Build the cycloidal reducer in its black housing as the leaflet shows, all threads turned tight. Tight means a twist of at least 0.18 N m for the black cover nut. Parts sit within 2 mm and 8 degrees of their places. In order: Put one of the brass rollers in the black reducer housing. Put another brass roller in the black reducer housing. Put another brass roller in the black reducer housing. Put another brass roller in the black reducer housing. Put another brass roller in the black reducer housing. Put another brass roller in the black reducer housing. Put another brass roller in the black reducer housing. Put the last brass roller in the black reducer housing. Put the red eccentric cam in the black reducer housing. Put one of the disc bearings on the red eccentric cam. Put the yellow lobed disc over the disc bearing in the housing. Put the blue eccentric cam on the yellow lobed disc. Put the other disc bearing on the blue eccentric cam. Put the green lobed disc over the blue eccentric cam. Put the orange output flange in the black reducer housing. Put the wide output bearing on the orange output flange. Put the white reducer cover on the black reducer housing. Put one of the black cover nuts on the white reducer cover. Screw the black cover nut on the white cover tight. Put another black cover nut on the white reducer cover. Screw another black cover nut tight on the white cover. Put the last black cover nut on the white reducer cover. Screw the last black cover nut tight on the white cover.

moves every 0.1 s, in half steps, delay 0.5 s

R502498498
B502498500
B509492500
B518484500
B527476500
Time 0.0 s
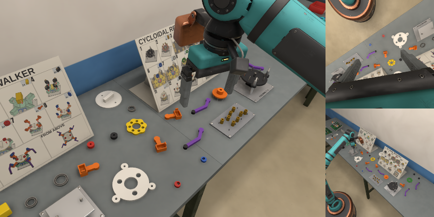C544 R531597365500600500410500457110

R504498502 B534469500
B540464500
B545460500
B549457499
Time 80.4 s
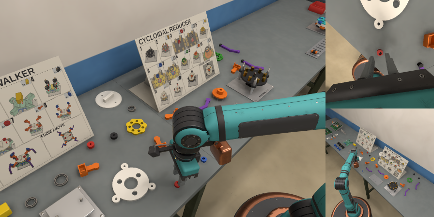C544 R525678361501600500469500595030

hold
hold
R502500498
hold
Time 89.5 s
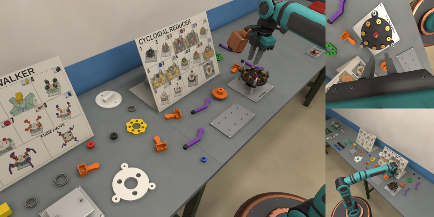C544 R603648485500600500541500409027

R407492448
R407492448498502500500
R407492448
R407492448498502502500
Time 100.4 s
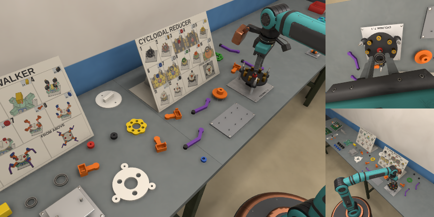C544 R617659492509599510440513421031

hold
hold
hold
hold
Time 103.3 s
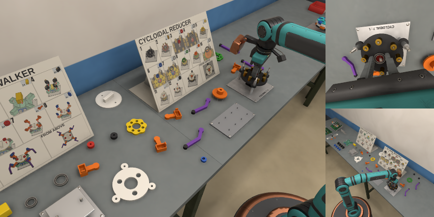C544 R618669493507599508439510421031

hold
hold
hold
R500498498500500500510
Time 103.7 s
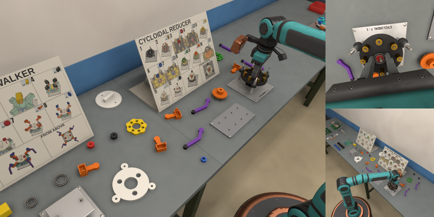C544 R618671493501600501439501421031

R500498498500500500508
hold
hold
hold
hold
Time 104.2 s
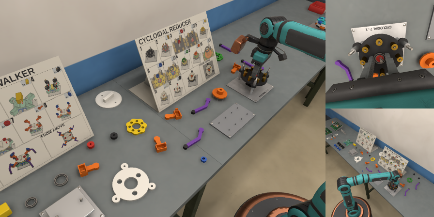C544 R618671493500600500439500421031

R500480498
R500460498
R500430496
R496410494
R484406486
R466416473
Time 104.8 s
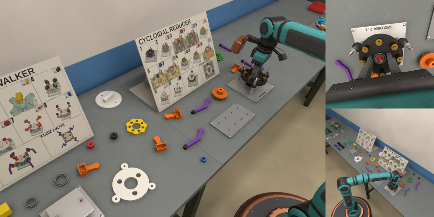C544 R618670493500600500439500421039

R443434455
R419450439
R395468420
R380482410500498500500
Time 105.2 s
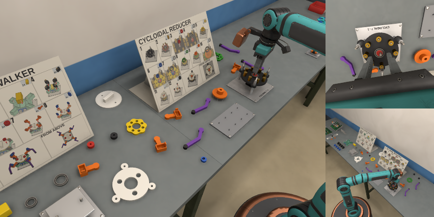C544 R616657492500600500439500421039

R368492402
R364498398
R362500396
R364502396
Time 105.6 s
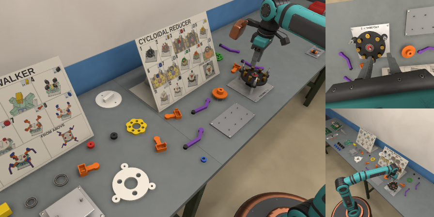C544 R603649482501600500439500421039

R364502398
R362502398498498502500
R360502398
R360502400
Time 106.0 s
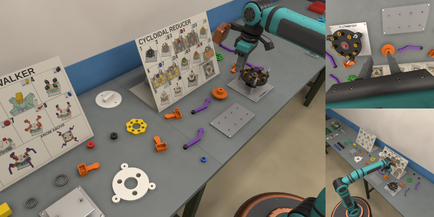C544 R581649466501600500439501421039

R360502402500498502500
R358502403
R356502407
R354502411
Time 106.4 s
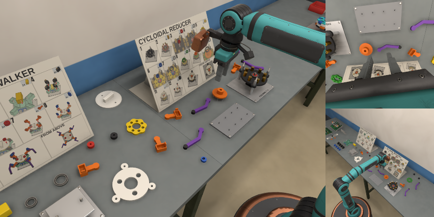C544 R561649452501600500440501420039

R353502419
R353504427
R361504444498498502500
R371508460
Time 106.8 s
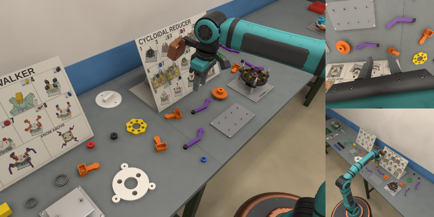C544 R538649436501600501441501420039

R382516476
R394528486
R410548492
R428568495500500502500
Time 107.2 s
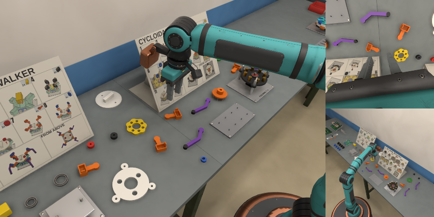C544 R511650423501600500441501419039

R448588497
R464598497
R480590498
R492572498
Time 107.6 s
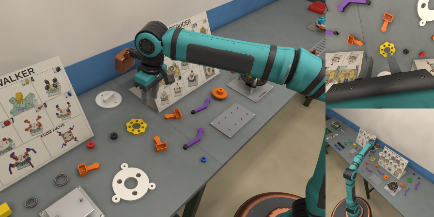C544 R494656421501600500441500419039

R498542498
hold
R502504500
hold
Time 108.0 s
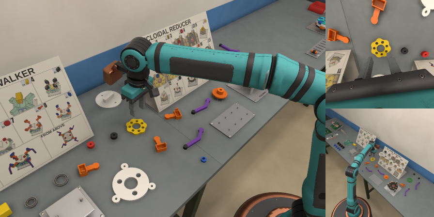C544 R488671421500600500441500419039

hold
hold
hold
hold
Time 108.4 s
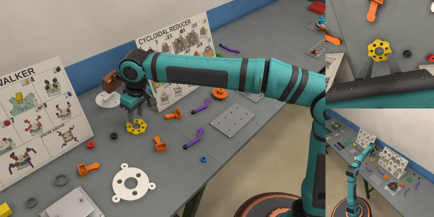C544 R487675420500600500441500419039

R504496500
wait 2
R504500498500500500540
R504506498500500500540
R502514498500500500540
R502522500500500500531
R502530500
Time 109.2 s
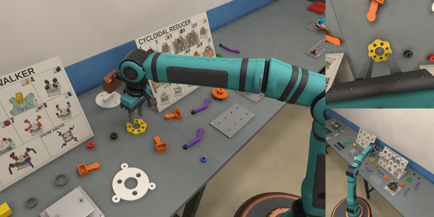C544 R488675421500600500441500419039

R502534500
R502534498
R502530498
R502524498
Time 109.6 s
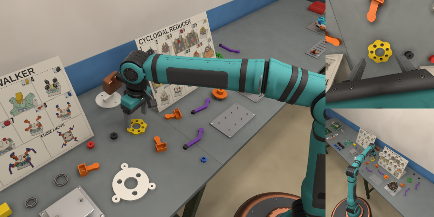C544 R488678421500600500441500419092

R502516500
hold
R502502500
hold
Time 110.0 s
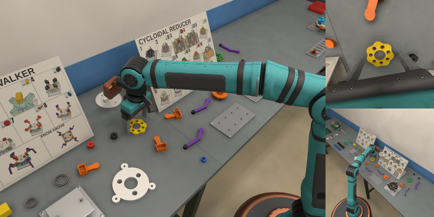C544 R488684421500600500441500419092

hold
R502498498500500500460
R502498498500500500460
R502496500500500500460
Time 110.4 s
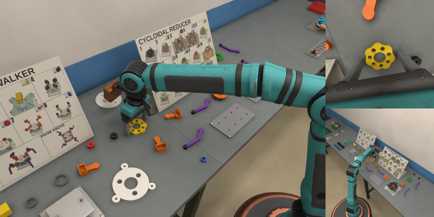C544 R488686421500600500441500419092

R502496500500500502490
R502496500500500502490
R504496498500500500490
hold
hold
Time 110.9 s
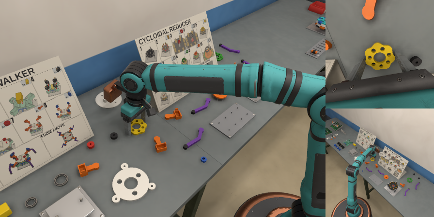C544 R488686421500600500441500419077

R502498500
hold
hold
hold
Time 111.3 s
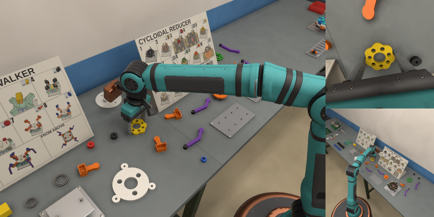C544 R488686421500600500441500419077

hold
R502480498
R502460498
R504428498500498502500
R508404500500496502500
R520396500502494502500
R538402501502490500500
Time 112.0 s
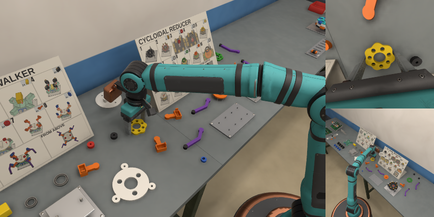C544 R488686421500600500441500419077

R566416501502488500500
R588430506502484500500
R606444508504482500500
R616458514504482500500
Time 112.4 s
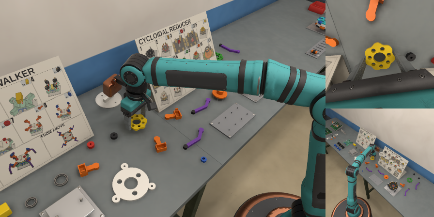C544 R489673421499600500443500418077

R624468528504480500500
R631474542504476500500
R639476560504472500500
R643478571506470500500
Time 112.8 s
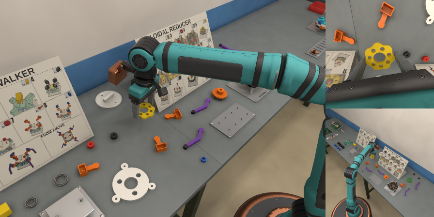C544 R501661421499600501450501414077

R643480581506468500500
R643480585506468500500
R640482588506466498500
R640484590506466498500
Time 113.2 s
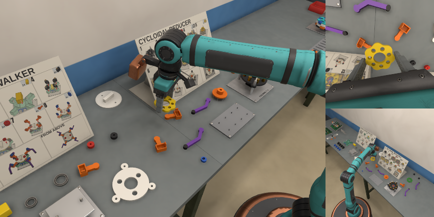C544 R521657428499600503461502408077

R638484594506466498500
R636486596506466498500
R634486598508466498500
R634486598508466498500
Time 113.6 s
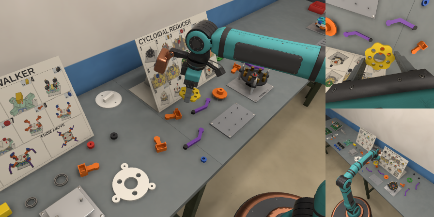C544 R541654439497600505476504403077

R634486600508468498500
R634486600506468498500
R634486600506470496500
R634488600508472496500
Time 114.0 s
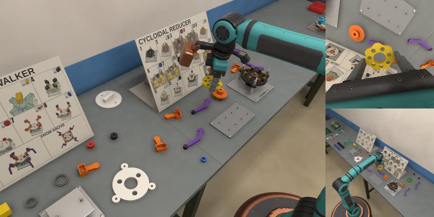C544 R566652457496600508498508400077

R630492598508474496500
R622500592508476496500
R607514580506480498500
R589528568504484498500
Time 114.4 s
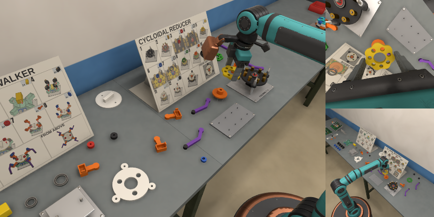C544 R587650473495599510517511402077

R565544549504488498500
R541558533502490498500
R522560516502494498500
R510554506
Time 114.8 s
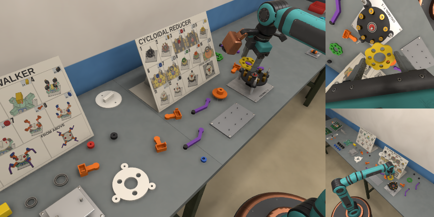C544 R607650488495599513531514406077

R504536500
hold
hold
hold
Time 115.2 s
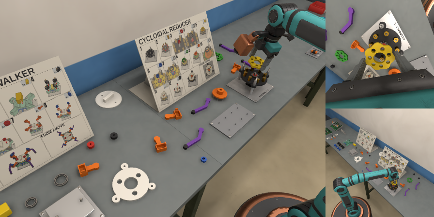C544 R616657495494599514536515408077

hold
hold
hold
R498498498
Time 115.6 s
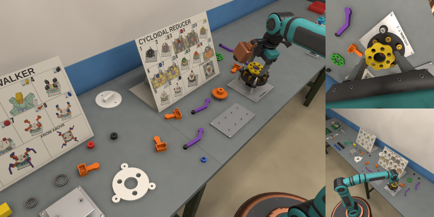C544 R616663496495599514537515408077

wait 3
R500504498
R500510496
R502512492
R504506488
R506504484
R506504484498500498500
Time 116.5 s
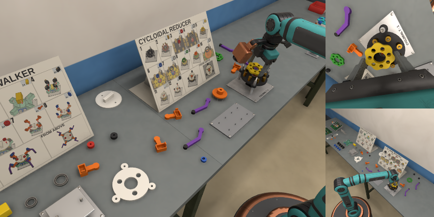C544 R616664496495599514537515408077

R504506486496500496500
R502506490494500492500
R502506494494502490500
R502506498494504488500
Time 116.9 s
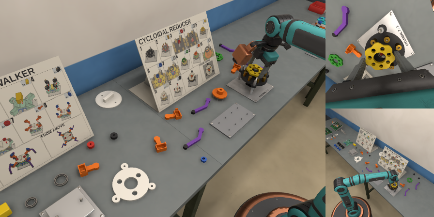C544 R617665494495599515537515408077

R502506498
R500504498
R498502496500496498500
R496502496500492498500
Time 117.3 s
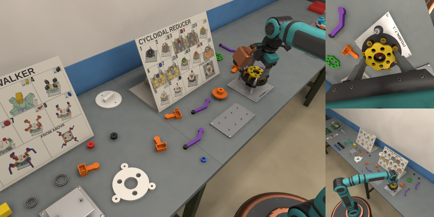C544 R617667493498599512537512408077

R496502496500492500500
R498504496
R500504496500500506500
R500504496500504510500
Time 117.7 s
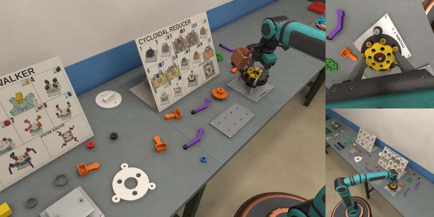C544 R617668493502599511537509408077

R500506496500504510500
R500504496500502510500
R500504500
R498502504
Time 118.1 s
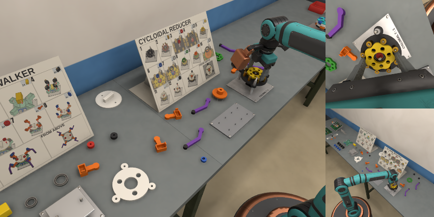C544 R617668493501599511539510408077

R498500506498500500500
R498502504494500498500
R498502502492500496500
R498504500490500496500
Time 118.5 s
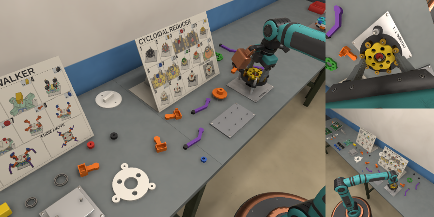C544 R617669493497599511537511408077

R500504496490500496500
R502506492490500498500
R502504494492500498500
R502504496492500498500
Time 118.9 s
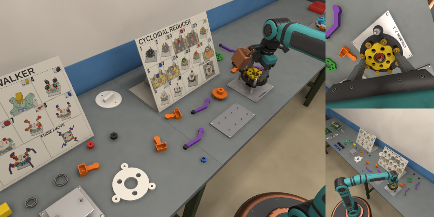C544 R617670493498600507537507407077

R500502500
hold
hold
hold
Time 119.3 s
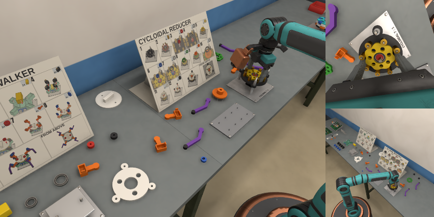C544 R617671493500600502537502407077

R500500498500500500510
R500500498500500500508
hold
hold
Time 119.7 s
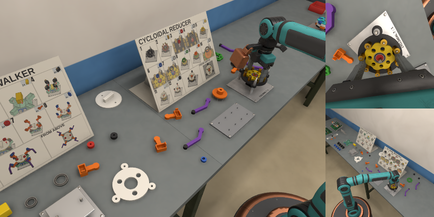C544 R617671493500600500537500407077

hold
hold
hold
R500480498
